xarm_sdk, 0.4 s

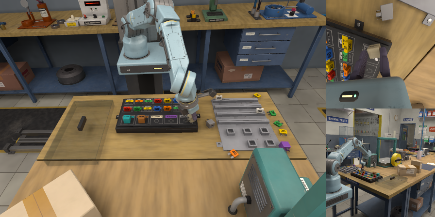R 655 285 930, -14 25 -96, 88 48 0, 31. Base. Camera 1229 185 1485, -75 -3 -66, 1 100 -5
arm.set_servo_cartesian([654.7, 285.3, 930.1, -180.0, -16.9, 118.7])
arm.set_gripper_position(361)
base.move(0.0, 0.0, 0.0)

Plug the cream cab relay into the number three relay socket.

arm.set_servo_cartesian([654.5, 287.4, 928.9, -179.7, -0.7, 118.4])
base.move(0.0, 0.1, 0.0)
